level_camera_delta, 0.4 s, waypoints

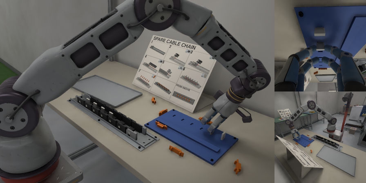R 286 457 711, -29 91 30, -71 0 -71, 17, tips 18 -16 147, 18 17 146, -18 11 144, -18 -10 144. Base. Camera 1341, 1 42 91, 100 -3 0

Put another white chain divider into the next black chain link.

R484463501499500501485t500516493i500477490m500487494r500514494 B500500500
